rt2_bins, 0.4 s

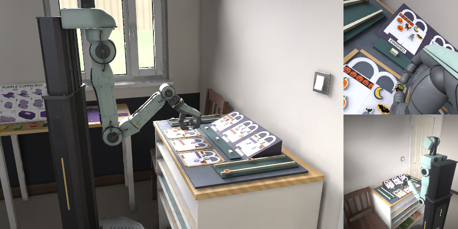R 478 136 39, 2 1 -100, 95 31 2, 7, tips 23 37 129, 24 74 130, 8 52 83, -14 50 73. Base. Camera 495 -1429 619, -7 95 -30, 100 7 -2

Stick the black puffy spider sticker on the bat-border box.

0 115 67 121 128 131 128 245 128 128 128 128 128 128 128 128 128 128 128 128 128 128 128
